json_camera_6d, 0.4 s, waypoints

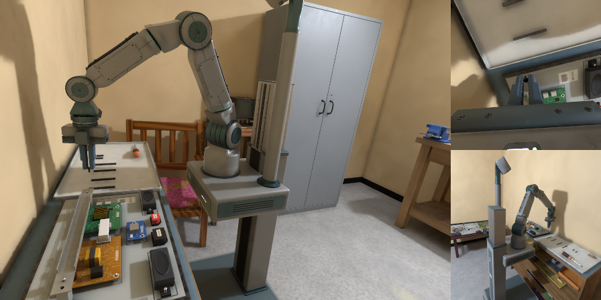R -411 45 741, -9 95 29, 98 2 22, 7. Base. Camera 417, 9 -95 -30
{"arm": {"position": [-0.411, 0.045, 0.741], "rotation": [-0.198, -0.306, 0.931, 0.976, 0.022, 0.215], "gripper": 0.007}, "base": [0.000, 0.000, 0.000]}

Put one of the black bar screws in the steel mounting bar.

{"arm": {"position": [-0.388, 0.074, 0.692], "rotation": [-0.359, -0.309, 0.881, 0.929, -0.033, 0.367], "gripper": 0.000}, "base": [0.000, 0.000, 0.000]}
